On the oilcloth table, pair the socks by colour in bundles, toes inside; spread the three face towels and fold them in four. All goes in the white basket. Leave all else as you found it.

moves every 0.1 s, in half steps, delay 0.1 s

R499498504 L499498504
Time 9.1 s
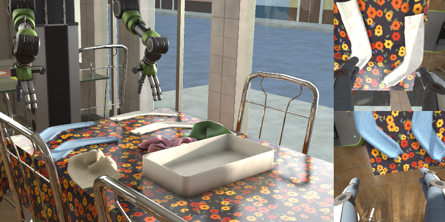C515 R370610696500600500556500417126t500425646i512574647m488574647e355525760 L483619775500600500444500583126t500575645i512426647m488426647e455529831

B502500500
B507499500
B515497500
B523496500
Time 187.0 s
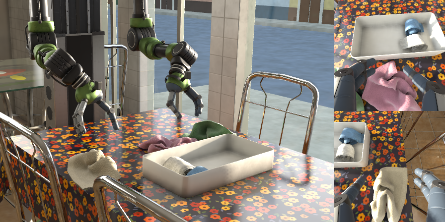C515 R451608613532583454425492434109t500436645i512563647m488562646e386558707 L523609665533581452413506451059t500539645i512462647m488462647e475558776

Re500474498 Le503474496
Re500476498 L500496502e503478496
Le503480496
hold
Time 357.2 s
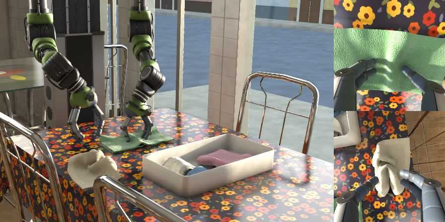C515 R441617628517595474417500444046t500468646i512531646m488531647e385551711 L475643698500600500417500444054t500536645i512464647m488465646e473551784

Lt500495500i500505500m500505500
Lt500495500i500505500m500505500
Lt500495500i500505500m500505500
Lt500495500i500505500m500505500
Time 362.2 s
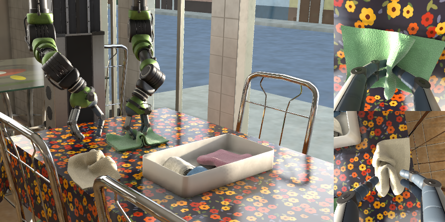C515 R441617627517595474417500444046t500468646i512531646m488531647e385551711 L475640698500600500417500444005t500512645i512490646m488490645e473551785

L502418500
L504414501
L509414498
L513416495t500474486
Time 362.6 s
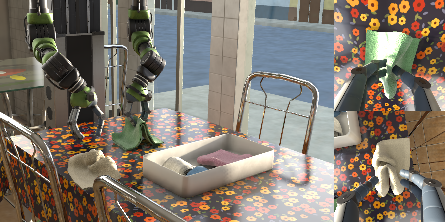C515 R441617628517595474417500444046t500468646i512531646m488531647e385551711 L476624697500600500417500444005t500512645i512490646m488490645e471550790

L520418492
L529422490
L539428488
L550436486
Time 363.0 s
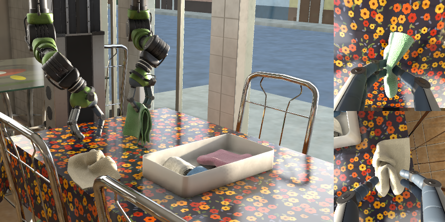C515 R441617627517595474417500444046t500468646i512531646m488531647e385551711 L480612696500600500417500444005t500512645i512490646m488490645e471550789

L560444488
L566448487
L570454488
L572460487
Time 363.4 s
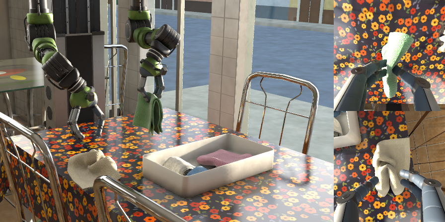C515 R441617627517595474417500444046t500468646i512531646m488531647e385551711 L490602693500600500417500444005t500512645i512490646m488490645e472551784

L576466487
L578472488
L580476490
L581480493502500498500
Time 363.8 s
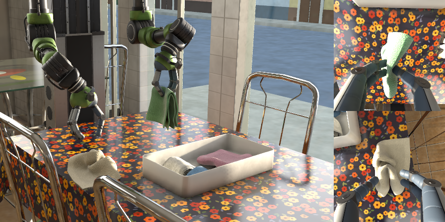C515 R441617627517595474417500444046t500468646i512531646m488531647e385551711 L504597691500600500417500444005t500512645i512490646m488490645e475551776

L583482495503500496500
L583482495503500495500
L582484497503500495500
L580484496503500495500
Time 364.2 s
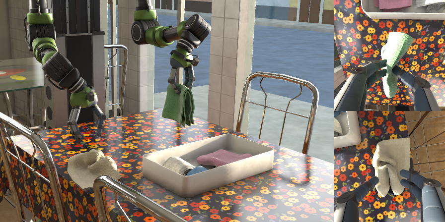C515 R441617627517595474417500444046t500468646i512531646m488531647e385551711 L518594689502600501417502444005t500512645i512490646m488490645e481550769

L582486497504500493500
L582488497504500493500
L582490497506500493500
L582490497506500493500
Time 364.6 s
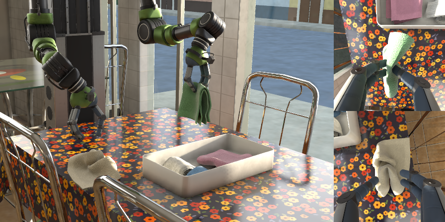C515 R441617628517595474417500444046t500468646i512531646m488531647e385551711 L533592689505600503417506444005t500512645i512490646m488490645e488548762

L583492495506500493500
L583494493504500491500
L582494491504500491500
L580496488504500491500
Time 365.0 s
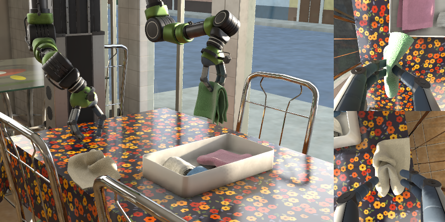C515 R441617628517595474417500444046t500468646i512531646m488531647e385551711 L548591687509599507418511444004t500512645i512490646m488490645e496545755

L581498486506500493500
L581500484506500493500
L581500482506500491500
L581500482504500491500
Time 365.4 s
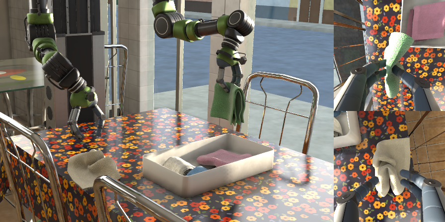C515 R441617628517595474417500444046t500468646i512531646m488531647e385551711 L563591685513599510418517445004t500511645i512489646m488490646e505541749

L580500480504500491500
L578502480504500491500
L578502478506500491500
L578504478506500489500
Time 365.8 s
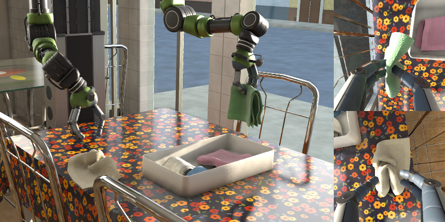C515 R441617628517595474417500444046t500468646i512531646m488531647e385551711 L577591681518597513419523445004t500511645i512489646m488490646e515534742

L577506473504500489500
L572512470501500486500
L562522466497500483500
L550536466494500480500
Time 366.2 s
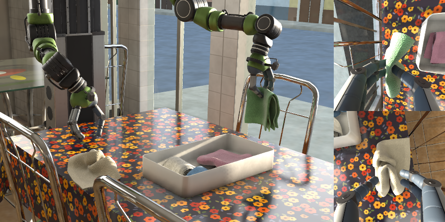C515 R441617628517595474417500444046t500468646i512531646m488531647e385551711 L591593676525596515421529446004t500511644i512489646m488490646e525523734

L535548471492500480500
L523554478492500482500
L513550486490500481500
L508536491489500483500
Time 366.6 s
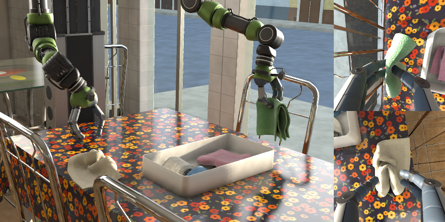C515 R441617628517595474417500444046t500468646i512531646m488531647e385551711 L598603670536592511425536444004t500511644i512489646m488490646e531512727

L503522496
hold
hold
hold
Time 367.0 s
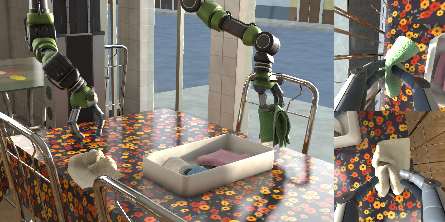C515 R441617628517595474417500444046t500468646i512531646m488531647e385551711 L599606669541591508427538443004t500511644i512489646m488490646e530513728

hold
L495496503
hold
hold
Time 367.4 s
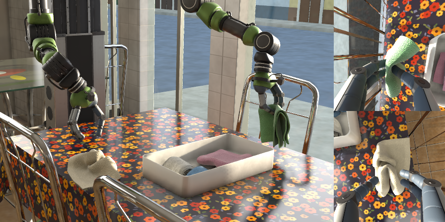C515 R441617628517595474417500444046t500468646i512531646m488531647e385551711 L599606669541591508427538443004t500511644i512489646m488490646e530513728

hold
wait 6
Re500506498 Le495514503
L497494504e492528507
Re500520500 Le488540510
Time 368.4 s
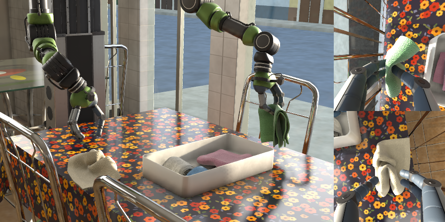C515 R441617628517595474417500444046t500468646i512531646m488531647e385551711 L599606669541591508427538443004t500511644i512489646m488490646e530514728

Re500524500 Le490542508
Re500530500 Le490546508
R498496502e500534500 Le490548508
Re500540500 Le491552506
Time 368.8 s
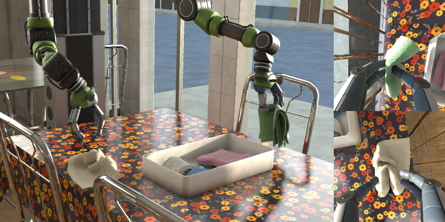C515 R441617628517595474417500444046t500468646i512531646m488531647e384557712 L599606670541591508427538443004t500511644i512489646m488490646e527525731

Re500544498 Le492554507
Re500548498 Le493556505
Re501550496 Le495558505
Re503552495 Le495556503
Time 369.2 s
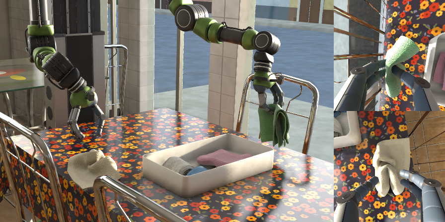C515 R441617628517595474417500444046t500468646i512531646m488531647e384563712 L599606670541591508427538443004t500511644i512489646m488490646e525533732

Re503552495 Le498554502
Re504552493 Le498552500
Re504552491 Le500552498
Re504552491 Le500550498
